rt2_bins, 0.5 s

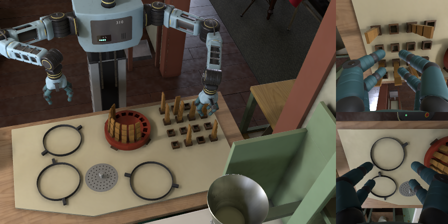R 393 -290 1140, 0 0 -100, 0 100 0, 65, tips 19 -40 131, 19 40 131, -19 40 131, -19 -40 131. L 547 348 1060, -1 0 -100, -10 -100 1, 22, tips 19 19 131, 19 -19 131, -19 -19 131, -19 19 131. Base. Camera 1637 -260 2455, -61 24 -76, 28 96 7

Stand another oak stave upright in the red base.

0 128 128 128 128 128 128 109 128 128 128 128 128 128 128 128 128 128 128 128 138 151 114 127 128 140 206 128 128 128 128 128 128 128 128 128 128 128 128 128 128 128
